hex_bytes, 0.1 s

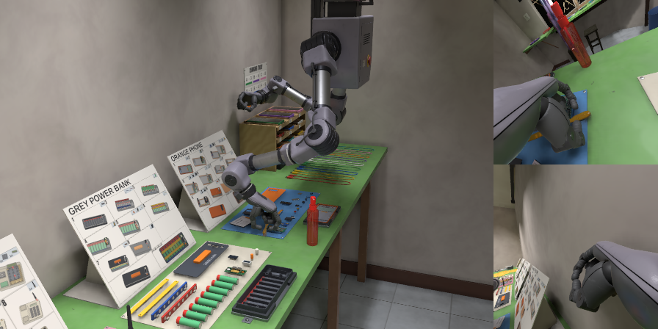R -21 445 2277, -22 51 -83, -86 -50 -8, 0, tips 15 39 108, 21 50 109, 5 44 68, -12 41 61, -27 39 55. L 49 746 1629, -1 100 -6, -100 -2 -4, 11, tips 15 -28 108, 22 -65 110, 5 -43 74, -11 -40 66, -27 -38 59. Base. Camera 758, -1 30 96, 100 2 0

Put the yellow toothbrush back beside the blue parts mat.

800800800800800800FFF8008008008008008008008008008008008008008008007FF7F8818800800800E2A800800800800800800800800800800800800800800800800800800
